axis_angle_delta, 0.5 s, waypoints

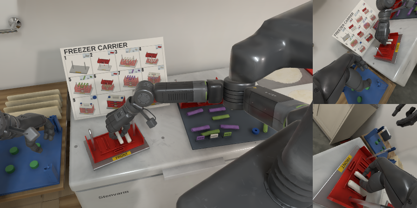R 535 43 42, 20 -2 -98, 11 99 0, 4, tips 15 33 124, 16 59 125, 7 45 63, -10 43 56, -22 42 51. L 514 282 192, 0 -1 -100, -68 73 -1, 31, tips 15 -24 124, 23 -70 125, 6 -70 125, -10 -40 66, -21 -39 60. Base. Camera -43 246 782, 61 -39 -69, -54 -84 0

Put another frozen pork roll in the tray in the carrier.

right position: -0.1 0.3 -0.4; gripper: 0.0; thumb: 0.0 0.1 0.0; index: 0.0 0.0 0.0; middle: 0.0 0.0 0.0; ring: 0.0 0.0 0.0; little: 0.1 -0.1 0.1
left position: 0.0 0.0 0.0; rotation: 0.99 -0.12 -0.06 0.1; gripper: 3.1; thumb: 0.0 0.0 0.0; index: 0.1 -0.1 0.0; middle: 0.0 0.0 0.1; ring: 0.0 0.1 -0.1; little: 0.0 0.0 0.0
base: 0.0 0.0 0.0
